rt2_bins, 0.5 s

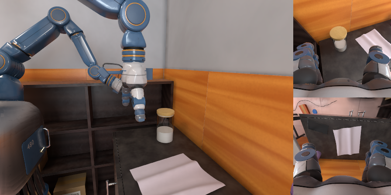R 539 -258 321, 0 0 -100, 0 100 0, 115, tips 0 -72 116, 15 70 117, -15 70 117. L 603 115 285, 84 -24 -48, -29 -96 -3, 115, tips 0 72 116, 15 -71 117, -15 -71 117. Camera 468 -641 429, 26 94 -22, 96 -27 0

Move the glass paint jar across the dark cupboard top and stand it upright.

0 128 128 128 128 128 128 0 128 128 128 128 128 128 128 128 128 163 112 57 107 72 153 0 128 128 128 128 128 128 128 128 128
